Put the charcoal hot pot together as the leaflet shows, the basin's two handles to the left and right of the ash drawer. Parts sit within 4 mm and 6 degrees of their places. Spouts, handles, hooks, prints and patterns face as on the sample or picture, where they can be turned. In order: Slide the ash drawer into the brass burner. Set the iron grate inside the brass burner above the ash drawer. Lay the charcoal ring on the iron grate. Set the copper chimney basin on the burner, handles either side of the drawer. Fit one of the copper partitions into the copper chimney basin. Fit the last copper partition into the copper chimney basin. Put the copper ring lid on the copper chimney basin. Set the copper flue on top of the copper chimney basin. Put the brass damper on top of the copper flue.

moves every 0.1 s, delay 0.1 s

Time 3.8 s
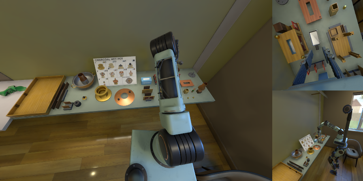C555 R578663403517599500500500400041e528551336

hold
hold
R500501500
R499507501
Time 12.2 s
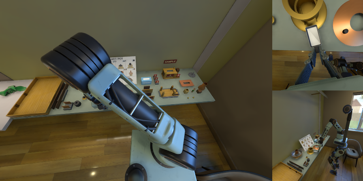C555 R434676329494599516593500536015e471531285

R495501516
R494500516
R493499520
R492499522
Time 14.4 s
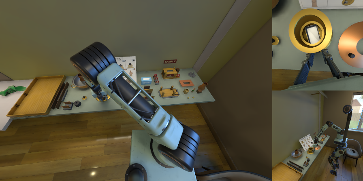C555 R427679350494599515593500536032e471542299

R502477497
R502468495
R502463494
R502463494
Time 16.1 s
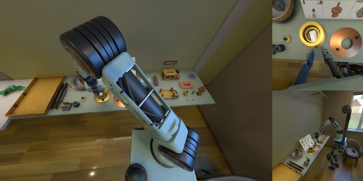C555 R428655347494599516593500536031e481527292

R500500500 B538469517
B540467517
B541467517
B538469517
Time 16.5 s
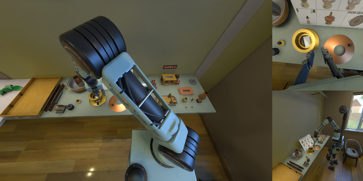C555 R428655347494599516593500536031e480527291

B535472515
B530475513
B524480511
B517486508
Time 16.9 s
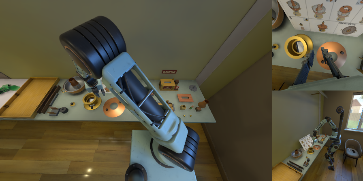C555 R428655347494599516593500536031e479527291

B509493504
hold
hold
hold
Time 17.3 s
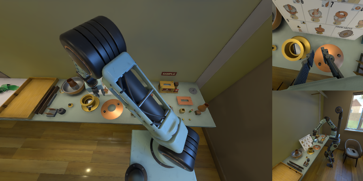C555 R428655347494599516593500536031e479527291

hold
hold
R508499501500501500510
R519498502500502500500
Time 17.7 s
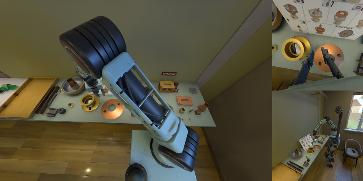C555 R428655347494599516593500536032e480527291

R531497504499504500500
R540496506499505500500
R547495507499506499500
R553495507499507499500
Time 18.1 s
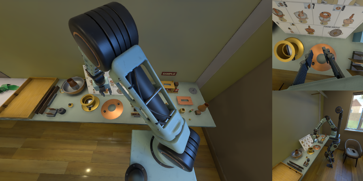C555 R446653349495599515596500528041e488520292

R554495507498507499500
R555495508498507499500
R555496508499507499500
R555498507499507499500
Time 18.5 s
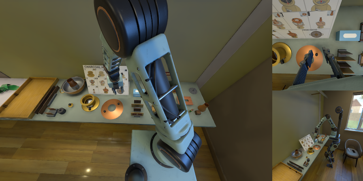C555 R467651352497599514598500519041e497516293

R554499507498507499500
R554500507498507500500
R555500507499507500500
R555500508499507499500
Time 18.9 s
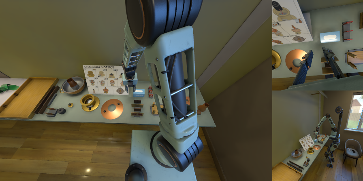C555 R494651356498599512600501507041e512512296

R554500507498507499500
R555500507498507499500
R554500508499507499500
R554500508499507499500
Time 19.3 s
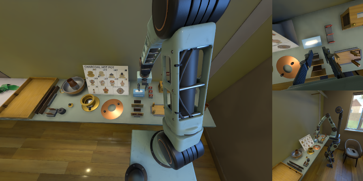C555 R515651358500600510600501498041e519511298

R554500507499507499500
R556500507499507500500
R554501507499507500500
R555501508499507499500
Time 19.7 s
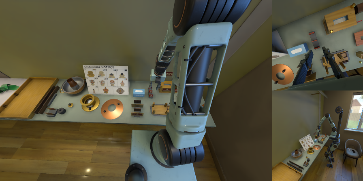C555 R540651362500600508599501487041e530512301

R554500507499507499500
R555500508499507500500
R555500507499507500500
R555500508499507500500e519511512
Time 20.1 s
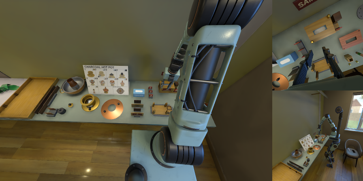C555 R564651365501600506597501477041e540515306

R555500508499507500500e519513513
R555500508499507500500e523514513
R555500507499507499500e525515512
R555500507499507499500e525517511
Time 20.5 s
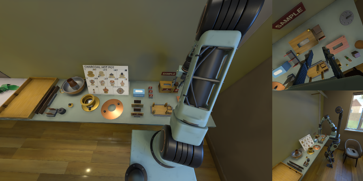C555 R588651368501600504594501467041e550520311

R555501507499507500500e526519511
R556500508499507500500
R555500508499507500500
R554500507500507500500
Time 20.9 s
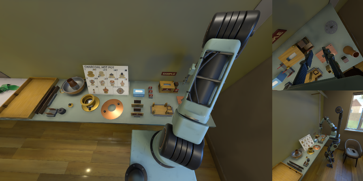C555 R615651372500600501590500456041e565532317

R552501506500507500500
R548501506499506500500
R539502506500505499500
R529505505500504499500
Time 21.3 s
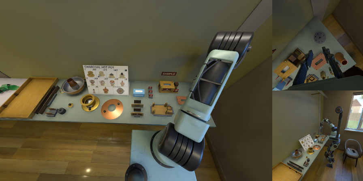C555 R634651374500600500586500448041e575542320

R516513503
R506522501
R501522501
R500516500
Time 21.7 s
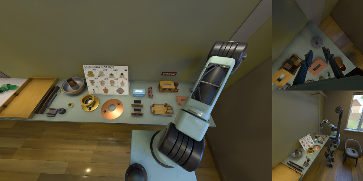C555 R640659375500600499584500446041e581551322

R500509500
hold
hold
hold
hold
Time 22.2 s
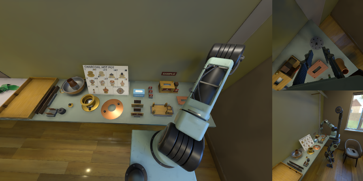C555 R640661375500600500584500446042e581552322

R502505504
R504511507
R504518508
R503523506
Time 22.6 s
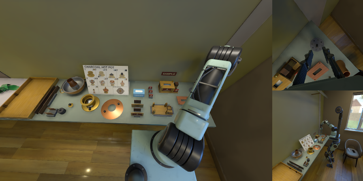C555 R641665377500600500584500446041e582555323

R501523503
R500519501
R500513501501500500500
R500510500
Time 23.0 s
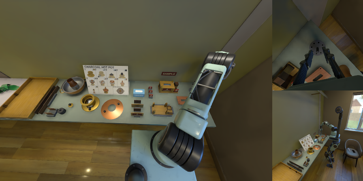C555 R642674378500600500584500446041e585564325

R500506500
hold
hold
hold
R500500500500500500460
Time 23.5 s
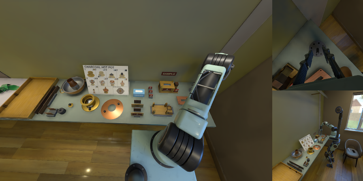C555 R642676378500600500584500446041e585564325

hold
hold
hold
hold
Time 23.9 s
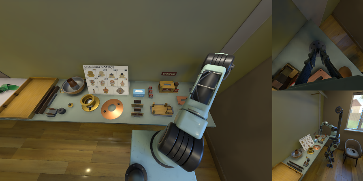C555 R642676378500600500584500446012e585564325

hold
hold
hold
R500495500
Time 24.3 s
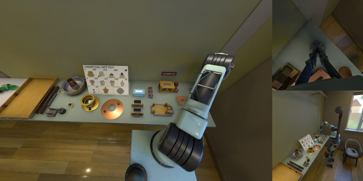C555 R642676378500600500584500446011e585564325

R500487500
R500475500
R500463500
R500455500
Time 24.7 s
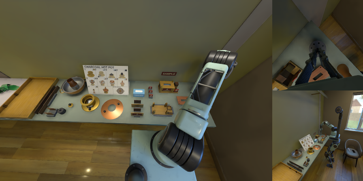C555 R642668378500600500584500446011e584561324

R500451500
R500455495
R499464487
R499477482
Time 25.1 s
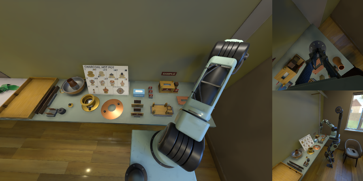C555 R642647375500600500584500446011e580547319

R500489483
R500496489
hold
hold
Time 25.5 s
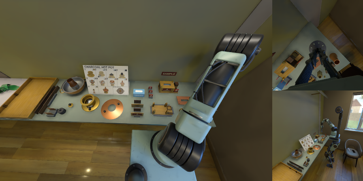C555 R641644371500600500584500446011e580542317

hold
hold
B500501500
B499503500
B499506500
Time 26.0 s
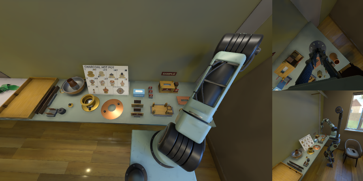C555 R641644371500600500584500446011e579542317

B498508500
B498511500
R500499499 B497514500
B497517500
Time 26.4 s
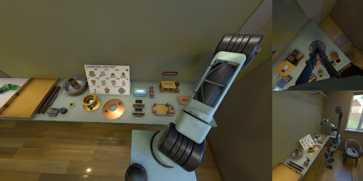C555 R641644371500600500584500446011e579542317

B496520500
B496522500
B496524500
B495526500
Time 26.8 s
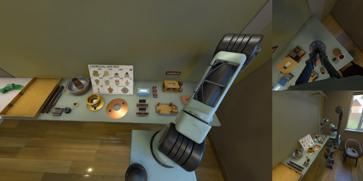C555 R642644371500600500584500446011e578542317

B495529500
B494531500
B494532500
B493534500
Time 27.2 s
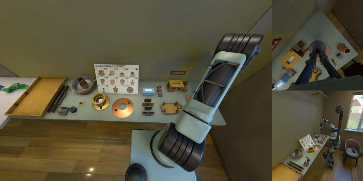C555 R641644371500600500584500446011e578542317

B493536500
B493537500
B494538500
B493538500
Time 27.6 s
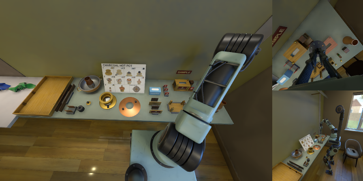C555 R641644371500600500584500446011e579542317

B493539500
B493539500
B493539500
B492539500
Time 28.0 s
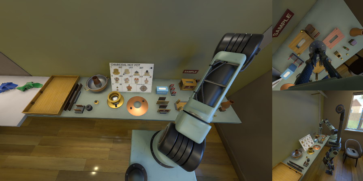C555 R641644371500600500584500446011e579542317

B492539500
B493538500
B493538500
B493537500
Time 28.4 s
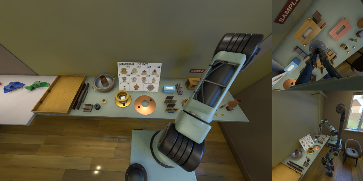C555 R641644371500600500584500446011e577542317

B494535500
B494534500
B494532500
B494531500
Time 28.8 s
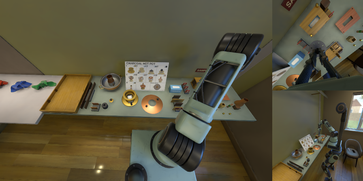C555 R641645370500600500584500446011e579542317

B495529500
B495527500
B495524500
B496522500
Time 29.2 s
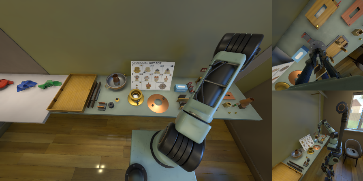C555 R642644371500600500584500446011e578542317

B496520500
B497517500
B497514500
B498512500
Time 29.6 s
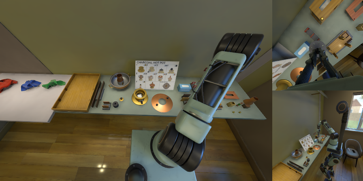C555 R642644371500600500584500446011e580542317

B499509500
B499506500
B499503500
hold
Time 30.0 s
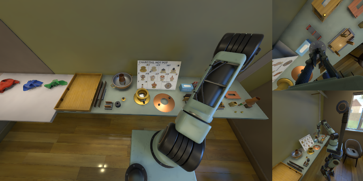C555 R642644370500600500584500446011e580542317

hold
hold
R492499499500499500500
R482500498500498500500
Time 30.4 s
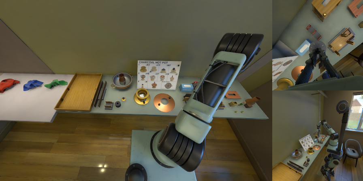C555 R641644370500600500584500446011e579542317

R470500497500497500500
R462500496500496500500
R454501495500495500500
R448501494499495500500
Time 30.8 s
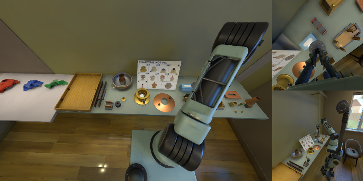C555 R624645369500600501588500452011e569531315

R446501494499494501500
R446501495499494501500
R448501495500495501500
R447502494500494501500
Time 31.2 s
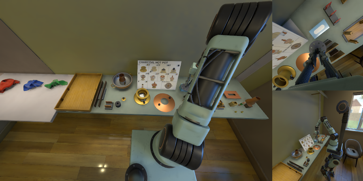C555 R601646366500600501591500459011e557522311

R446502494499494500500
R446502495499494500500
R447502495500495501500
R448503494500495501500
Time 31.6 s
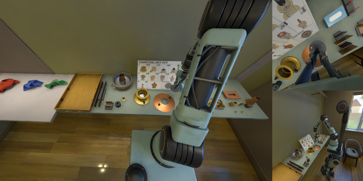C555 R580647364501600500594499467011e549518308

R447503494500494501500
R447504494499494500500
R447503494499494500500
R447503494500495501500
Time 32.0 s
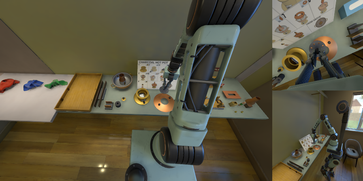C555 R557649362501600500597499475011e539514305

R447503495500495501500
R448504495500494501500
R448504495500494501500
R449503494500495500500
